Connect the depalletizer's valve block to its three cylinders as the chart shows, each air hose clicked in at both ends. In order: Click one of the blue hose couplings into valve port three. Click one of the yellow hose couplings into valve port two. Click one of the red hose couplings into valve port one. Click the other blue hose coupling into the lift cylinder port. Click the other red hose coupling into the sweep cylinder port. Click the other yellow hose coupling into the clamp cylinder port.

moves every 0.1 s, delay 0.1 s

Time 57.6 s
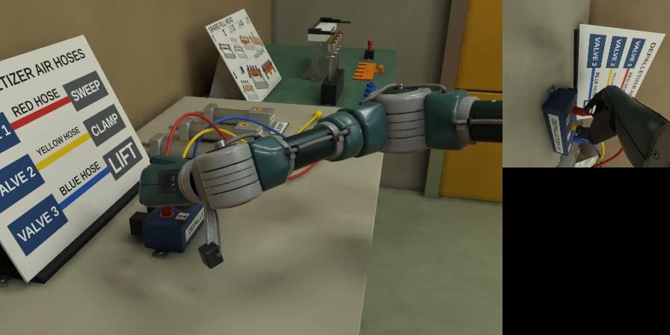C524 R468597441503556583400495507018t515524625i514571625m507543574r490540566l479539560e560567446

hold
hold
R501500498
R497492491
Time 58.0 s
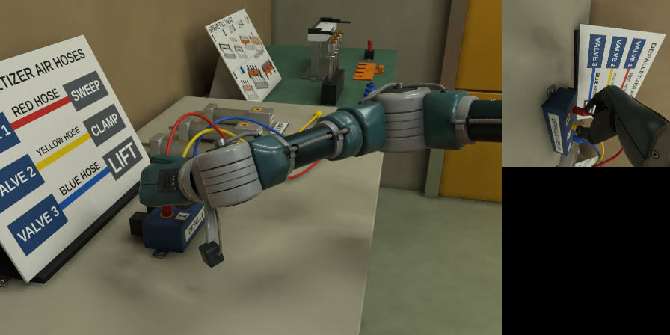C524 R468597441504556583400496507018t515524625i515570626m507543574r490540566l479539560e559567446

R496487479
R500483468
R510482465i499506501
R520482468i498511502
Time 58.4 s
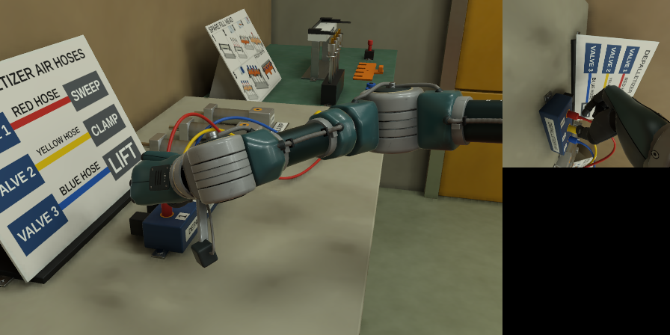C524 R469591430505557582400498507013t515524625i517560624m507543574r490540566l479539560e555565441

R531483473i498510502e500493502
R539482476t500499500i499506501
R544482479
R545482481
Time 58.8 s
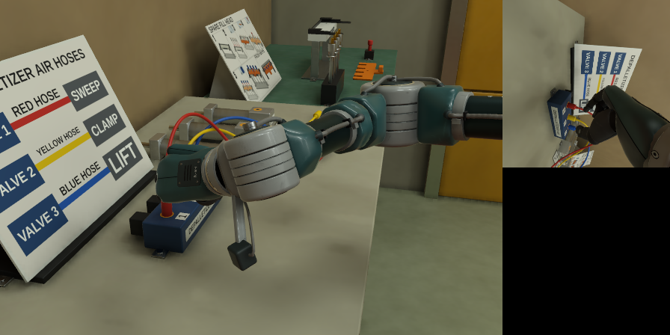C524 R484584420504557582400497507018t515523625i515570626m507543574r490540566l479539560e556563443

R541483484e503474507
R538485487
R535486490
R533488491e507435501
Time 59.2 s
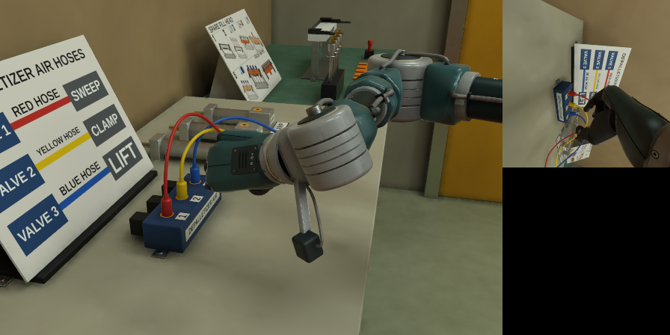C524 R500578414504556583400497506019t515523625i515570626m507543574r490540566l479539560e558548446

R528489493e507443497
R523491494e506464496
R514495496e504482498
R506497498e502492499
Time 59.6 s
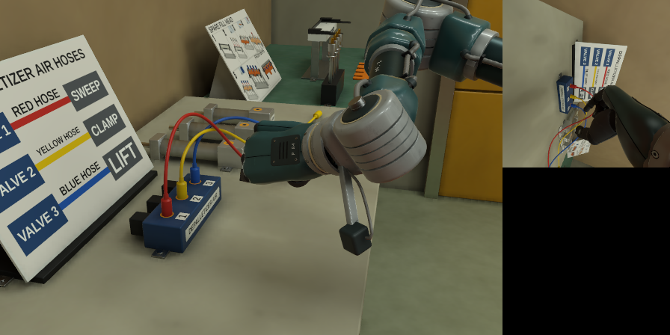C524 R509574412504556583400497507019t515523625i515570626m507543574r490540566l479539560e561531445

R502499499500501500500
hold
hold
B500498499
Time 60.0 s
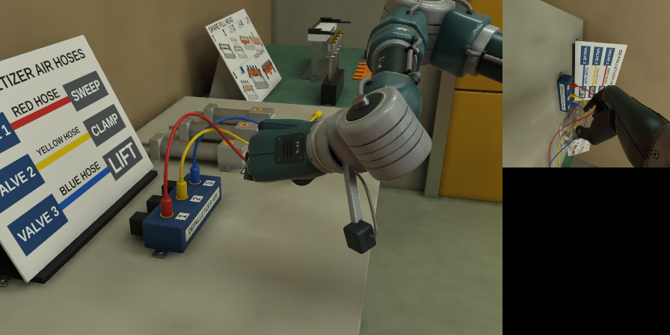C524 R509574412505556583400497508019t515523625i515570626m507543574r490540566l479539560e561530445

B502492498
B504485496
B506477493
B507469490
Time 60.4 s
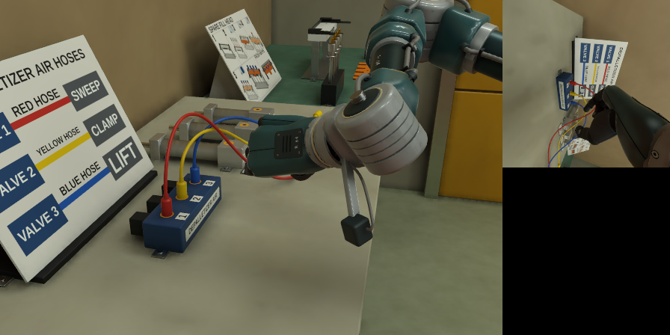C524 R509574418506556583400497509019t515523625i515570626m507543574r490540566l479539560e561530452

B509463489
B510458487
B511453486
B512449484
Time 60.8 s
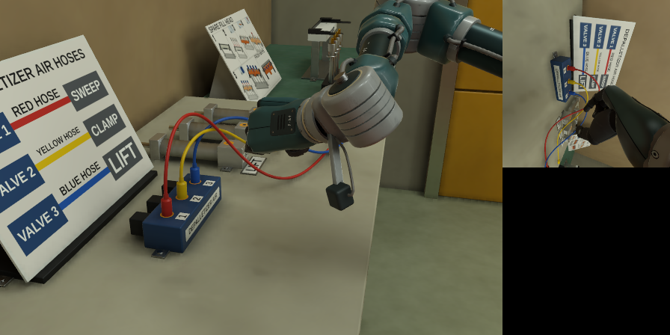C524 R510574441509556582401497513019t515523625i515570626m507543574r490540566l479539560e563530472

B513447484
B513446483
B513446484
B513446484
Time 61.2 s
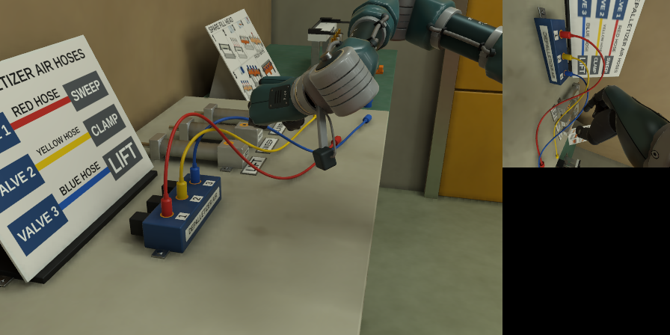C524 R512574470513556582402497517019t515523625i515570626m507543574r490540566l479539560e566530499

B512448484
B511451485
B510455486
B510460488
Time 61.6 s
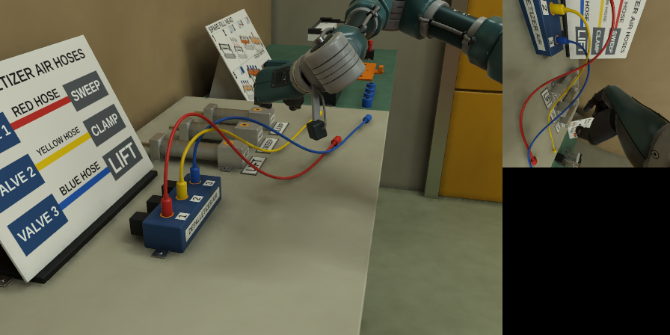C524 R516574497516556581402497522019t515523625i515570626m507543574r490540566l479539560e571530523

B509466489
B507473492
B505480494
B503488496
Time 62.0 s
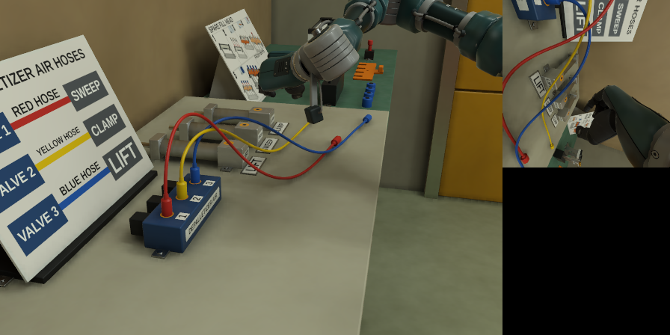C524 R518574513519556580403497524019t515523625i515570626m507543574r490540566l479539560e574530537

hold
hold
hold
hold
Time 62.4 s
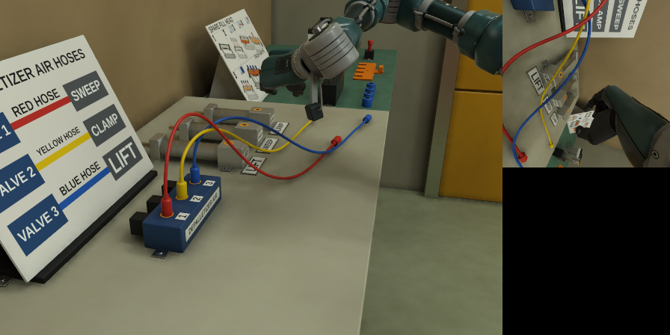C524 R518574513519556581403497524019t515523625i515570626m507543574r490540566l479539560e574530538

hold
hold
hold
hold
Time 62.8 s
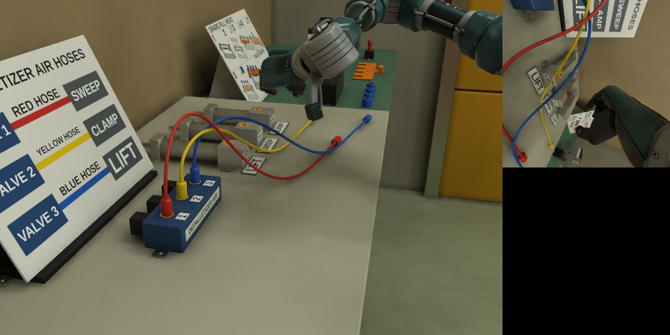C524 R518574514519556580403497525019t515523625i515570626m507543574r490540566l479539560e574530538

R510502510499501500500e513497509
R520505523497502501500e527498518
R529507533496503501500
R532509537496504501500
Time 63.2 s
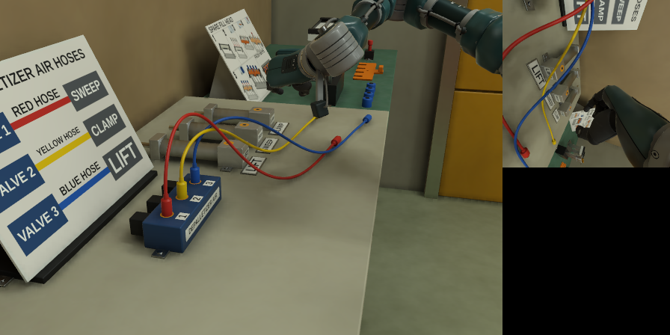C524 R525576523520559578404497527019t515523625i515570626m507543574r490540566l479539560e584530545

R533509540496504502500
R534509540495504502500
R535509540495504501500
R534510540496504501500
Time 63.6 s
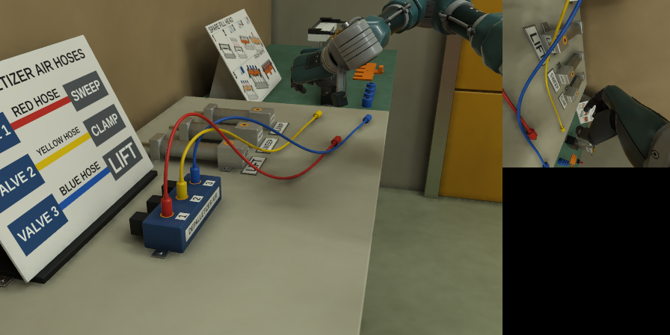C524 R539581540523565572406497533019t515523625i515570626m507543574r490540566l479539560e608538556

R534510540496503501500
R534510541495503501500
R534509541495504502500
R534509541496504502500
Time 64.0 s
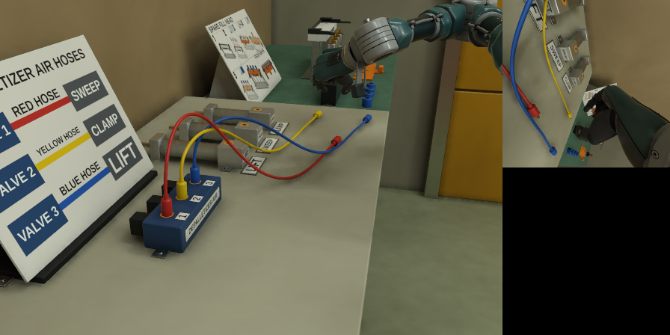C524 R554585558526570566407498538019t515523625i515570626m507543574r490540566l479539560e635548558

R534509540496504501500
R534510540496504501500e555523485
R533510541496504502500e548526482
R533511540496503502500e543525480
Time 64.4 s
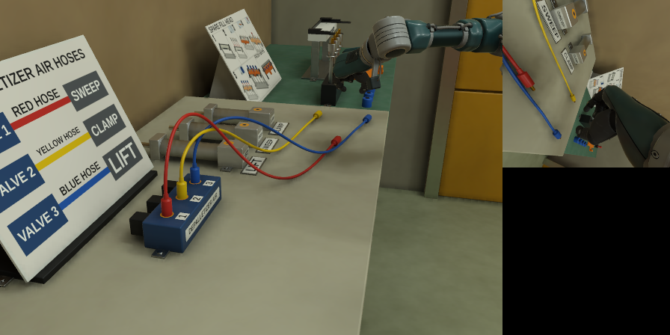C524 R568590576528575560410499543019t515523625i515570626m507543574r490540566l479539560e657558553

R531517536496503501500
R527524531496503501500
R519529522
R512531513499501501500
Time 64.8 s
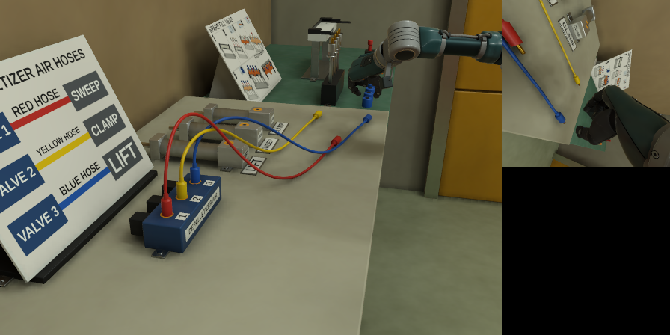C524 R580600589529578555412500547019t515523625i515570626m507543574r490540566l479539560e669563546

R506527506
R502520502
R500513499e499502500
R500506498e499502500
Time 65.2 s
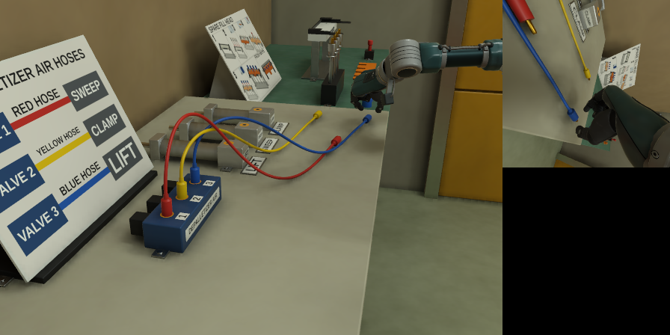C524 R581609591529579554412500547019t515523625i515570626m507543574r490540566l479539560e671563545

R500501499e501503499
hold
hold
hold
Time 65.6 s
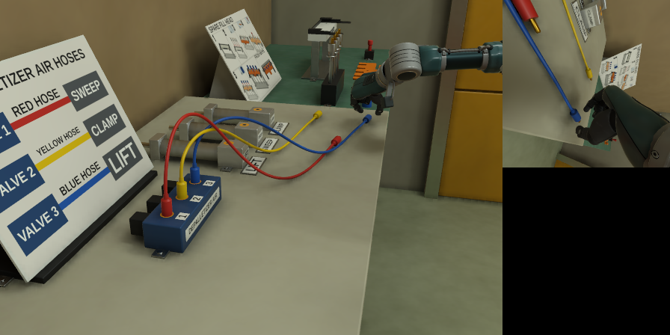C524 R581609591529579555412500547019t515523625i515570626m507543574r490540566l479539560e671564545

R500505499
R500511499
R501514499
R501514499
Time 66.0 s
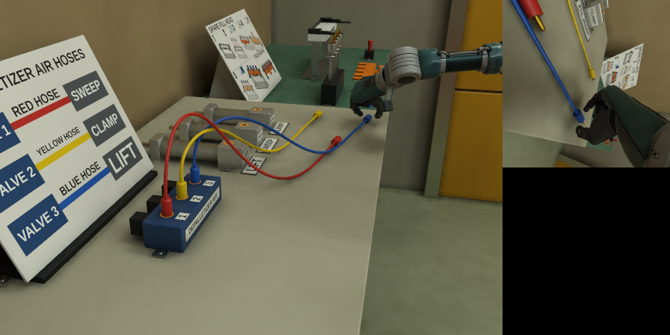C524 R581613591529579554412500547019t515523625i515570626m507543574r490540566l479539560e670563545

R500508499
hold
hold
R501501499t501505500i500497500
R500500499t501507500i501494500
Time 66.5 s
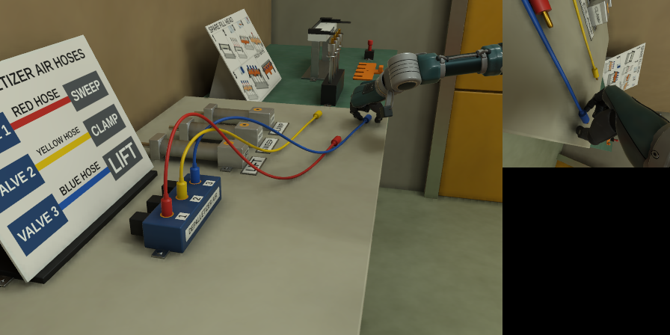C524 R581615591529579555412499547018t514523625i515570626m507543574r490540566l479539560e670563545

R500499499t501507500
Rt501506500i501493500
Rt500505500i500494500
Rt500505500i500493500
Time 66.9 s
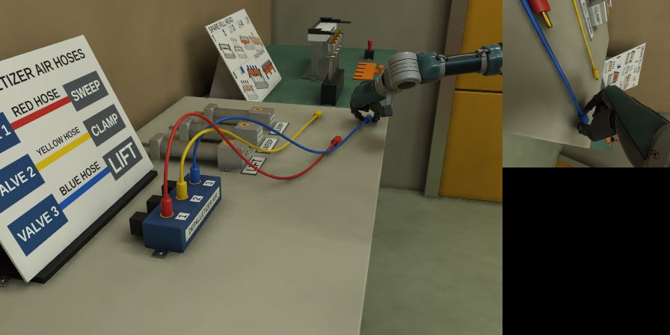C524 R581615591529579555412499547007t515532625i515564626m507543574r490540566l479539560e670563545

Rt500505500i501493500
Rt500506498i501492498
Rt502517493i504481492m500500498r500501498l500500498
Rt503527488i505472487m500500497r500500497
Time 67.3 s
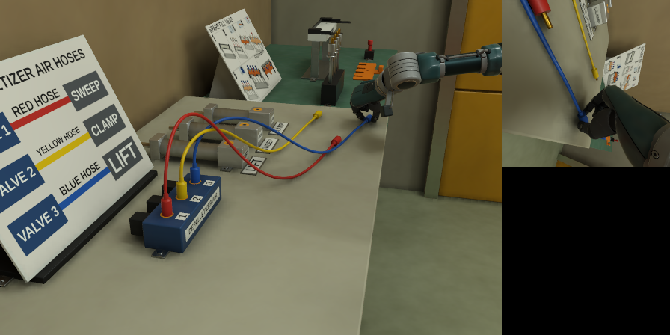C524 R581615591529579555412500547004t515533625i516561626m507543573r490540566l479539559e670563545

R501498499m500500497r500500497l501500497
R500496499t503529487i504472486m500500497r500500497
R500492499t504525489i503474488m500500497r500500497l501501497
R500488499t503517494i501482493m500500497r500500497
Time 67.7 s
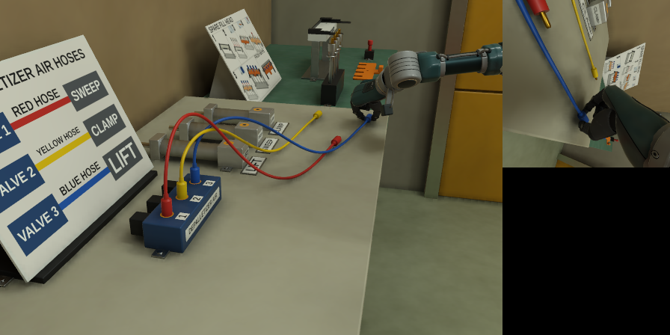C524 R581613591529579554412500547003t514534624i517560626m507543569r490540562l479539556e670563545

R500486499t504512496i501486495m500500497r500500497l500500498
R500488499i501487495m500500497r500500497l500500498
R500492499t503514496m500500497l500500498
Rm500500497r500501498l500501498
